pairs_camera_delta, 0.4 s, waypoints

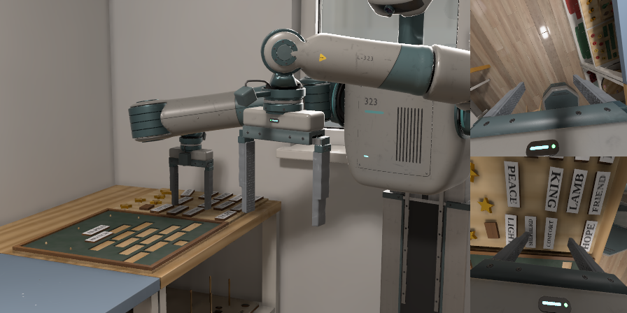R -132 141 2197, 0 98 18, 88 9 -46, 104. L 77 89 1189, 0 98 18, -78 -11 61, 128. Camera 572, 0 -98 -18

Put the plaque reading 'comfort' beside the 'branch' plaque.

R: position x=+6 y=+1 z=+7 rotation rx=+0.1 ry=-1.3 rz=-0.4 | L: position x=+0 y=+0 z=-1 rotation rx=+0.1 ry=+0.0 rz=+0.0
